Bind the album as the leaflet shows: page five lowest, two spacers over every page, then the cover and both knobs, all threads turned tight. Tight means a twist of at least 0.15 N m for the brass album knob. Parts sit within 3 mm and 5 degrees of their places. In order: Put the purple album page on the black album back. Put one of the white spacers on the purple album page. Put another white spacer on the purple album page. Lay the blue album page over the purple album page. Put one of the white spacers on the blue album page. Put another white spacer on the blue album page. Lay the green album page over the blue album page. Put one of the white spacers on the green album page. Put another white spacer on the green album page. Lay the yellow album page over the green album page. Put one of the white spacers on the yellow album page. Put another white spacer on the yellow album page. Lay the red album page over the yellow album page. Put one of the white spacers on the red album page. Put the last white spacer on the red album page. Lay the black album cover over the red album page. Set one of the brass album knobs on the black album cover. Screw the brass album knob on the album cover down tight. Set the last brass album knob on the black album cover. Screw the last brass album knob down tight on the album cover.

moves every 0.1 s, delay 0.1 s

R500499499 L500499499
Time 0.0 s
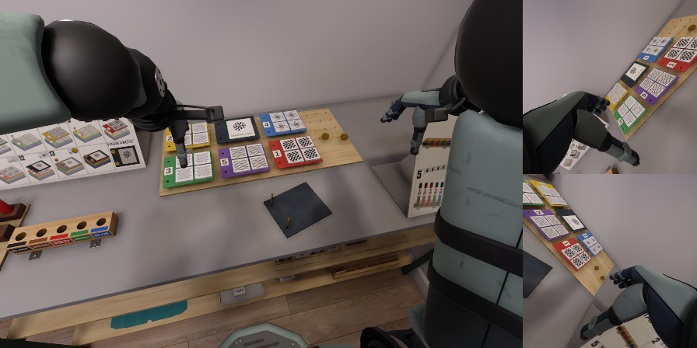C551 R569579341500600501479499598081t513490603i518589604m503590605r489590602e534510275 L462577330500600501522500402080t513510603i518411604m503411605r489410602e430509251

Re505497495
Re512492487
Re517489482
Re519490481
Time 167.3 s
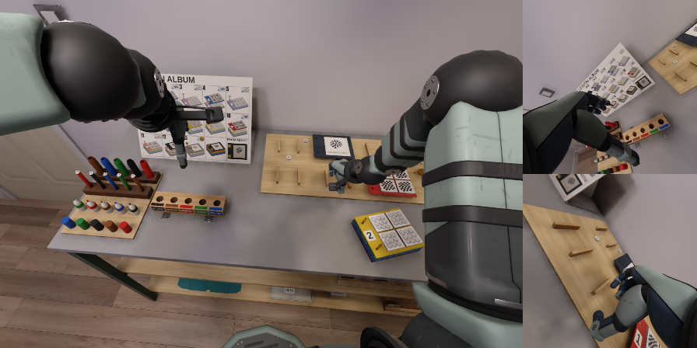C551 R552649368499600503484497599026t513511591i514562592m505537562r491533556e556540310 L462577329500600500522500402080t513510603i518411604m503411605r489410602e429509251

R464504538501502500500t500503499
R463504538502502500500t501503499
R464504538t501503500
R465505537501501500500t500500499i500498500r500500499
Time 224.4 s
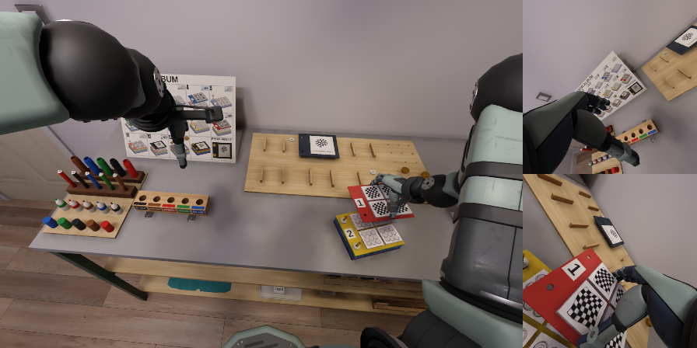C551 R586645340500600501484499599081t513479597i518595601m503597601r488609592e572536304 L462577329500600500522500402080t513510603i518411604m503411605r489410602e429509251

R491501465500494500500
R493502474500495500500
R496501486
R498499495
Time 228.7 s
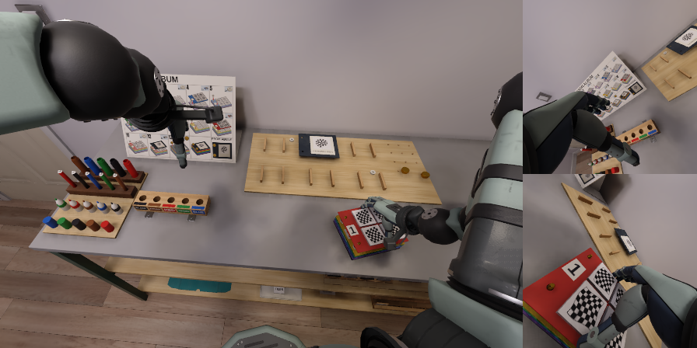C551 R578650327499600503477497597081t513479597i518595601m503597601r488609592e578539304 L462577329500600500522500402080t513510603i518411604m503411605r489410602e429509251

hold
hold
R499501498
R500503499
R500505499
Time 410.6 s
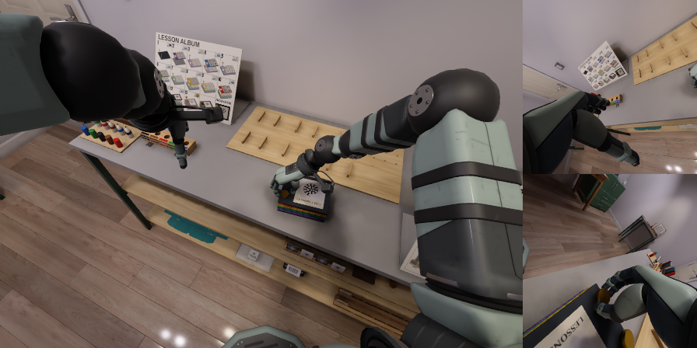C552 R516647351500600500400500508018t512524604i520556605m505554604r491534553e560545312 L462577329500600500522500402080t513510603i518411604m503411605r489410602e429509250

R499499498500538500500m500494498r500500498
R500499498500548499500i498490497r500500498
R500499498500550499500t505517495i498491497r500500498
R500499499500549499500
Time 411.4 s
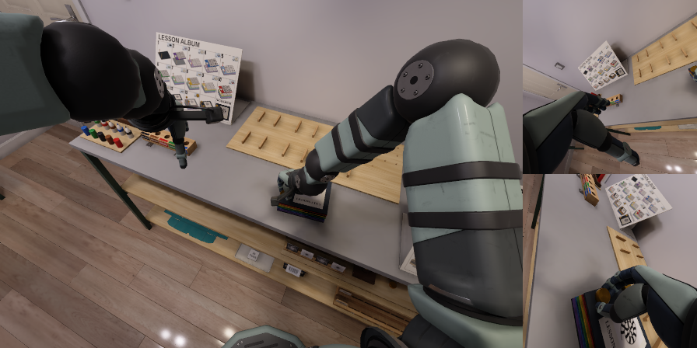C551 R517647350500600499489501599018t512524604i520556605m505554604r491535548e544536307 L462577329500600500522500402080t513510603i518411604m503411605r489410602e429509251

R500499499501549498500i499489497m500494498
R500499499501550498500r500501499
R501499499500551499500
R501499499500551499500
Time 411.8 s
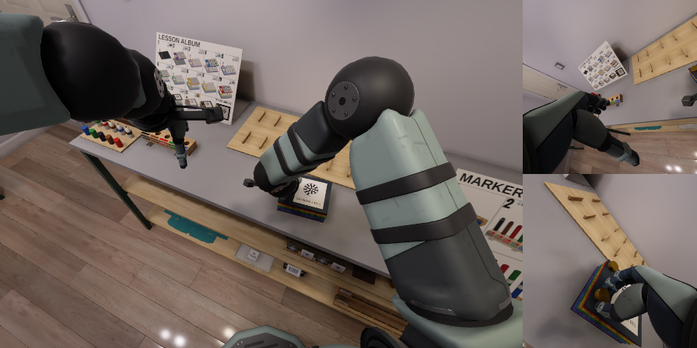C551 R517646350500600500560500580017t513524604i521556605m505553604r491536547e527542307 L462577329500600500522500402080t513510603i518411604m503411605r489410602e430509251

R501499499500551499500
R500499498500549499500
R500499498500548499500
R500499498501536499500t503515495i498490497m500496498
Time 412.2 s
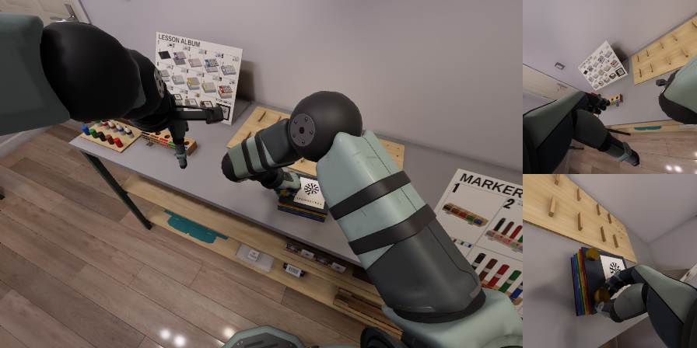C551 R517646350500600500599500516017t513524604i521556605m505553604r491536547e518554308 L462577329500600500522500402080t513510603i518411604m503411605r489410602e430509251

R500499498501516500500
R500499498500504500500
hold
Rt502516495i498489497
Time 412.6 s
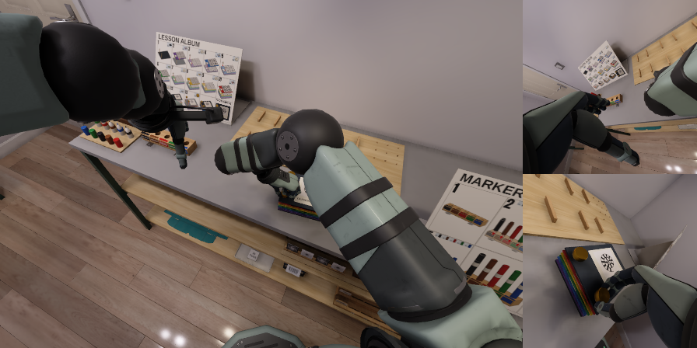C551 R517647350501600500600499501017t513524604i521556605m505553604r491536547e516557308 L462577329500600500522500402080t513510603i518411604m503411605r489410602e430509250

hold
R501499499500498501500t501509497i499494498m500497499
R501499499500495501500t500501500i500499500m500499500
R501499499500485500500t500499500i500501500m500501500
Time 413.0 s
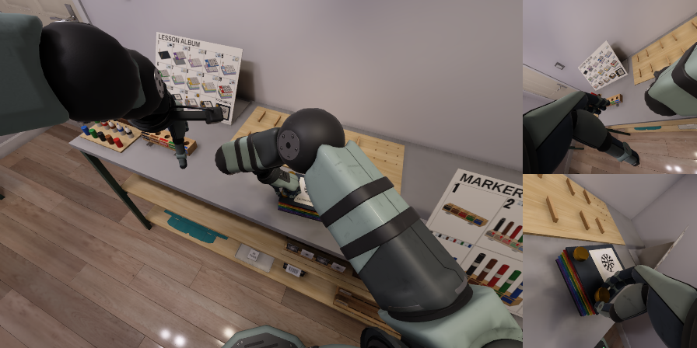C551 R517647350500600500600500505019t513524604i521557605m505553604r491536547e517556308 L462577329500600500522500402080t513510603i518411604m503411605r489410602e430509250

R501499500500468500500
R502499500500455500500t500499500i500501500m500501500
R501499499500451501500m500501500
R501500499500451501500t500498500i500502500m500503500
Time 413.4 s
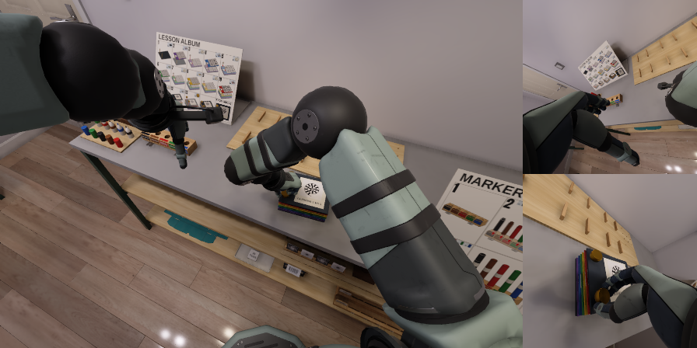C551 R517646350501600500573500568023t513522604i521559606m505556604r491536547e523545307 L462577329500600500522500402080t513510603i518411604m503411605r489410602e430509251

R500500500500451501500
R500499500500452501500
R500499500500451501500
R500499500500452501500
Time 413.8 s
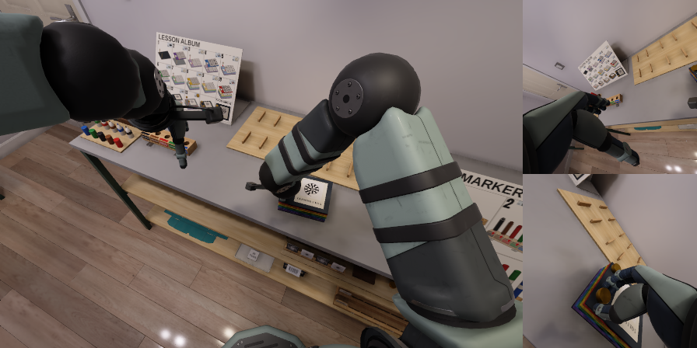C551 R517647350500600500516500599026t513520604i521560605m505558604r491536547e535537306 L462577329500600500522500402080t513510603i518411604m503411605r489410602e430509251

R500499500500454501500e552497506
R499499500500454501500
R499499500500453501500
R499499500500453501500m500499500
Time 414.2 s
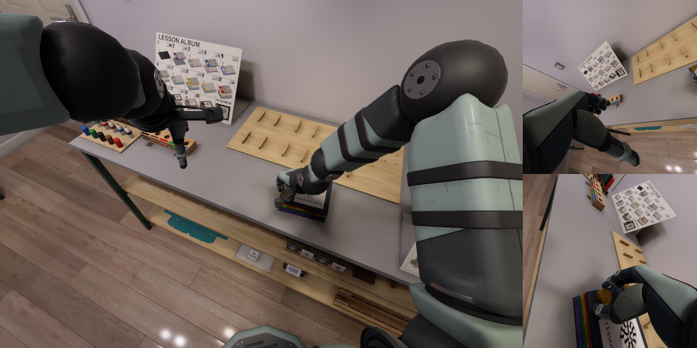C551 R517647351500600500448500586026t513520604i521560605m505558604r491536547e555537308 L462577329500600500522500402080t513510603i518411604m503411605r489410602e429509251

R498499500500451501500
R498499499500450501500t500499500i499500500m500501500r500499504
R498499499500450501500m500502501r500498505
R499499499501456500500r500498505
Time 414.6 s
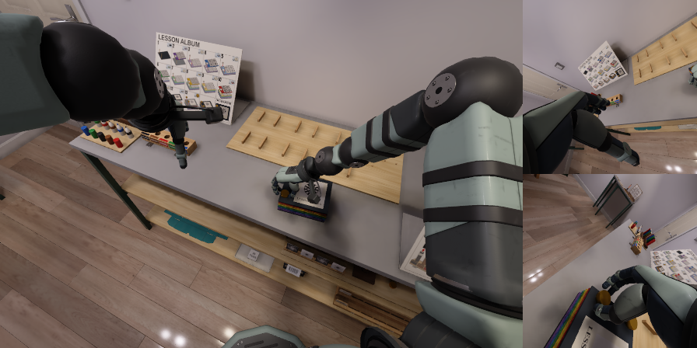C551 R516647351500600500404500527027t513519604i520560605m505559605r491535550e561543311 L462577329500600500522500402080t513510603i518411604m503411605r489410602e429509251

R499499498501474500500r500499504
R499499498500491500500
Rr500500502
hold
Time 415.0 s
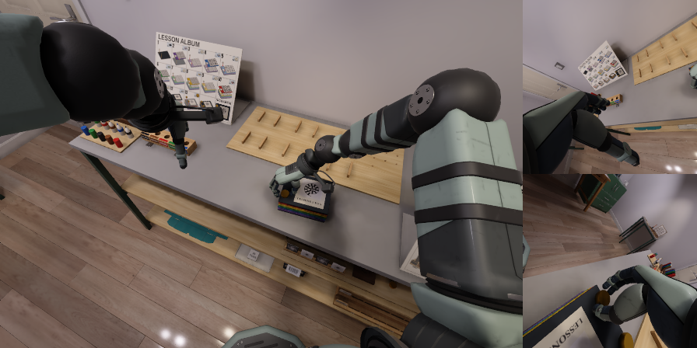C551 R516646351500600501400500503028t513519604i520560605m505559605r491534554e560545312 L462577329500600500522500402080t513510603i518411604m503411605r489410602e430509251

hold
hold
R498500499
hold
hold
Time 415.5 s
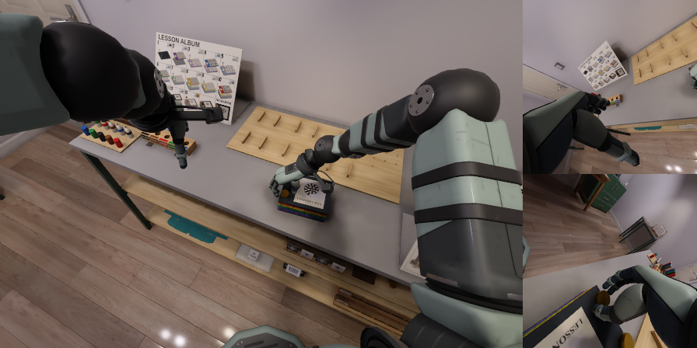C551 R516647351500600500400500504028t513519604i520560605m505559605r491534555e559546312 L462577329500600500522500402080t513510603i518411604m503411605r489410602e429509251

hold
R499500499t499500500
hold
Ri500498500m500499500r500500501
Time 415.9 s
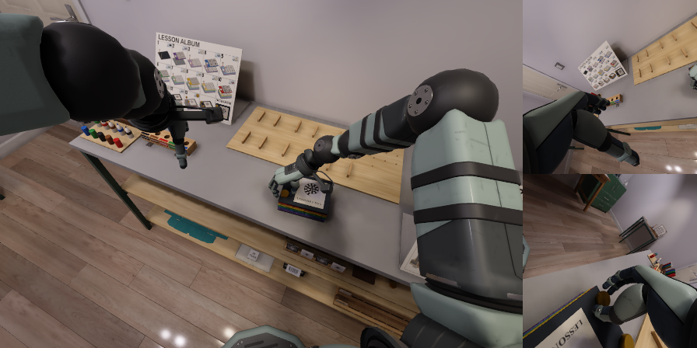C551 R516647351500600500400500504029t513518604i520560605m505559605r491534555e559546313 L462577329500600500522500402080t513510603i518411604m503411605r489410602e429509251

R501499500i500495500m500495500
R502499500500501500500i500497500m500497500
Rt500506499i500498499m500498499
R501499499500501500500t501514497i499495498m500496498r500500498
